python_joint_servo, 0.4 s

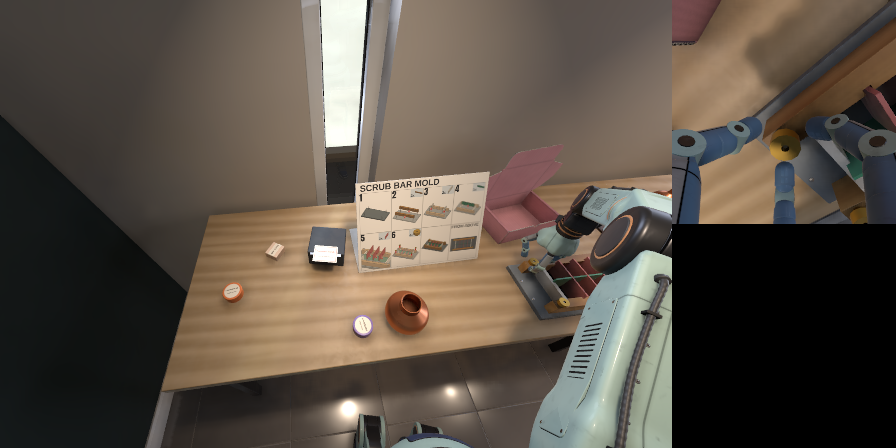R joints 31 58 58 4 58 113, 548 -341 70, 0 0 -100, -82 -57 0, 43, tips 0 -29 147, 26 14 146, -25 15 146. Torso joints 280. Base. Head 8 50. Camera 49 221 746, 64 9 -77, 14 -99 0
arm.servo_j([0.537, 1.010, 1.007, 0.075, 1.014, 1.967])
arm.gripper.move(0.043)
arm.move_thumb(0.000, -0.029, 0.147)
arm.move_index(0.026, 0.014, 0.146)
arm.move_middle(-0.025, 0.015, 0.146)
torso.move(0.280)
base.move(0.000, 0.000, 0.000)
head.move(0.141, 0.871)

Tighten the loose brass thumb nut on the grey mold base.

arm.servo_j([0.543, 0.915, 1.009, 0.072, 1.108, 1.969])
arm.gripper.move(0.095)
arm.move_thumb(0.000, -0.060, 0.147)
arm.move_index(0.052, 0.029, 0.146)
arm.move_middle(-0.051, 0.030, 0.146)
